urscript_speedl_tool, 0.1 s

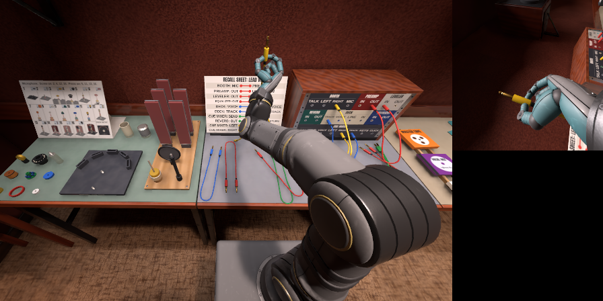R 107 198 527, -35 -59 73, 90 0 43, 1, tips 15 29 90, 17 47 92, 6 38 52. Base. Head 0 49. Camera 709, 0 75 66, 100 0 0

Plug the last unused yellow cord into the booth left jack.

speedl(in_tool([0.171, -0.016, 0.100, 0.00, 0.00, 0.00]), a=5)
rq_move(255)
set_thumb([0.000, 0.000, 0.000])
set_index([0.000, 0.000, 0.000])
set_middle([0.000, 0.000, 0.000])
set_base([0.000, 0.000, 0.00])
set_head([0.00, 0.00])
